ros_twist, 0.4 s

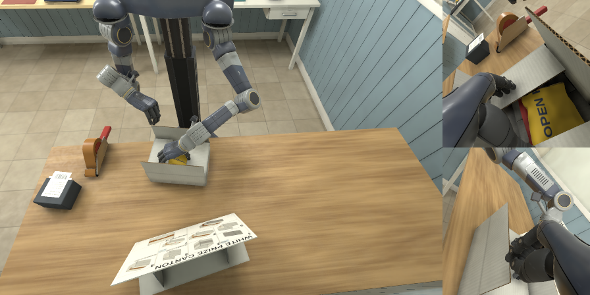R 358 -45 1022, 24 23 -94, 27 92 29, 0, tips 14 47 122, 24 49 125, 4 50 125, -13 51 122, -28 53 109. L 488 45 917, 0 0 -100, 0 100 0, 96, tips 15 9 123, 21 -105 124, 4 -106 126, -12 -107 122, -28 -103 103. Base. Camera 958 232 1745, -54 1 -84, -3 100 3

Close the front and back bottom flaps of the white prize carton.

right_twist: {linear: {x: -0.085, y: 0.021, z: -0.066}, angular: {x: 0.00, y: -0.09, z: -0.18}}
right_gripper: {position: 0.000}
right_thumb: {thumb_x: -0.004, thumb_y: -0.030, thumb_z: 0.011}
right_index: {index_x: 0.004, index_y: 0.018, index_z: 0.008}
right_middle: {middle_x: 0.000, middle_y: 0.008, middle_z: 0.005}
right_ring: {ring_x: 0.000, ring_y: 0.000, ring_z: 0.000}
right_little: {little_x: 0.000, little_y: 0.000, little_z: 0.000}
left_twist: {linear: {x: -0.001, y: 0.001, z: 0.000}, angular: {x: 0.00, y: 0.00, z: 0.00}}
left_gripper: {position: 0.096}
left_thumb: {thumb_x: 0.000, thumb_y: 0.000, thumb_z: 0.000}
left_index: {index_x: 0.000, index_y: 0.000, index_z: 0.000}
left_middle: {middle_x: 0.000, middle_y: 0.000, middle_z: -0.003}
left_ring: {ring_x: 0.000, ring_y: 0.000, ring_z: 0.000}
left_little: {little_x: 0.000, little_y: 0.000, little_z: 0.000}
cmd_vel: {linear: {x: 0.000, y: 0.000}, angular: {z: 0.000}}
